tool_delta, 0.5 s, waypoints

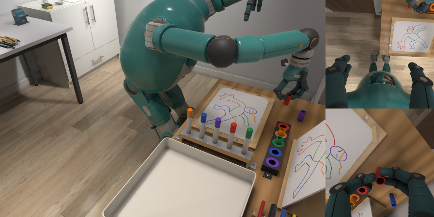R 469 546 779, 3 100 1, 97 -3 25, 10, tips 0 -16 129, 12 8 130, -12 14 131. L 353 297 1028, 0 100 0, -51 0 -86, 126, tips 0 75 145, 12 -74 147, -12 -74 147. Base. Camera 1424, -1 60 80, 100 1 0

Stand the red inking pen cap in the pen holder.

R420443493494500500490t500504498i500499500m500494497 L500500500 B500500500
